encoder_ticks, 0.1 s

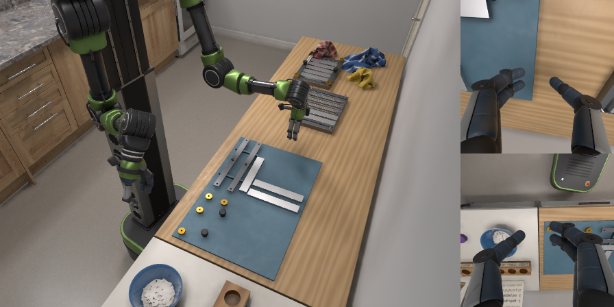R joints 17 -14 137 -34 -98 -133, 343 -364 1085, 0 0 -100, -23 97 0, 39, tips 0 -28 145, 12 27 147, -12 27 147. L joints 4 13 87 -35 -100 -91, 540 302 962, 4 -10 -99, -16 98 -10, 39, tips 0 29 145, 12 -27 146, -12 -27 147. Torso joints 787. Base. Camera 956 -752 1904, -42 59 -69, 82 58 0
2242,1889,3603,1662,936,539,39,0,-28,145,12,27,147,-12,27,147,2095,2191,3040,1654,910,1017,39,0,29,145,12,-27,146,-12,-27,147,787,0,0,2048

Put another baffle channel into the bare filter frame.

2243,1889,3603,1663,936,539,39,0,-29,145,12,27,147,-12,27,147,1978,2221,2997,1640,852,1116,39,0,29,145,12,-28,146,-12,-28,147,787,0,0,2048
